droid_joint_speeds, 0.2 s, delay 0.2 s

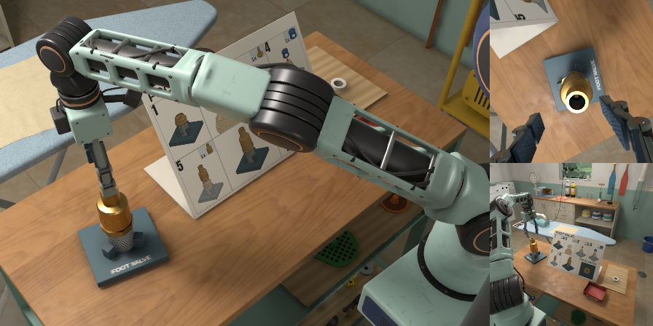R joints -54 54 -38 52 30 82 126, 543 393 242, 0 -1 -100, -98 21 -1, 78. Torso joints 373. Base. Camera -191 638 1097, 52 -41 -75, -61 -79 1

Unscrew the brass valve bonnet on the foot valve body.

[-0.12, 0.02, 0.04, 0.43, 0.03, -0.41, -0.09, 0.44, -0.003, 0.000, 0.000, 0.00]
